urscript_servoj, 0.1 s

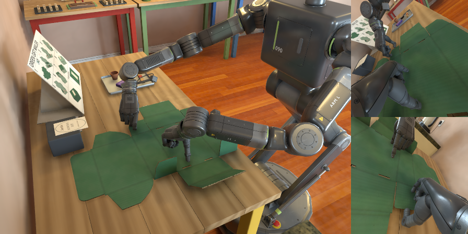R joints 64 25 -55 40 97 -65 -72, 621 -201 784, 3 7 -100, 35 93 8, 31, tips 15 15 108, 16 78 108, 6 44 75, -10 40 66, -21 39 60. L joints 52 14 -46 70 66 -72 -44, 534 16 794, 1 1 -100, -20 98 1, 64, tips 15 7 124, 15 -101 125, 6 -43 74, -10 -40 66, -21 -39 60. Torso joints 277. Base. Camera 855 657 1463, -35 -73 -59, -90 44 -1
servoj([1.1156, 0.4431, -0.9679, 0.7025, 1.6959, -1.1347, -1.2565]) # right
rq_move(172) # right
set_thumb([0.015, 0.015, 0.108]) # right
set_index([0.016, 0.078, 0.108]) # right
set_middle([0.006, 0.044, 0.075]) # right
set_ring([-0.010, 0.040, 0.066]) # right
set_little([-0.021, 0.039, 0.060]) # right
servoj([0.9067, 0.2368, -0.8089, 1.2230, 1.1521, -1.2651, -0.7766]) # left
rq_move(84) # left
set_thumb([0.015, 0.007, 0.124]) # left
set_index([0.015, -0.101, 0.125]) # left
set_middle([0.006, -0.043, 0.074]) # left
set_ring([-0.010, -0.040, 0.066]) # left
set_little([-0.021, -0.039, 0.060]) # left
set_torso([0.277])
set_base([0.000, 0.000, 0.0000])

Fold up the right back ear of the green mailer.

servoj([1.1338, 0.4599, -0.9700, 0.7654, 1.6836, -1.1483, -1.1912]) # right
rq_move(177) # right
set_thumb([0.016, 0.017, 0.107]) # right
set_index([0.016, 0.079, 0.108]) # right
set_middle([0.006, 0.043, 0.074]) # right
set_little([-0.021, 0.038, 0.060]) # right
servoj([0.9130, 0.2193, -0.8390, 1.1873, 1.1191, -1.2735, -0.7639]) # left
rq_move(86) # left
set_thumb([0.014, 0.006, 0.124]) # left
set_index([0.016, -0.102, 0.125]) # left
set_ring([-0.010, -0.040, 0.067]) # left
set_base([0.000, 0.000, -0.0002])
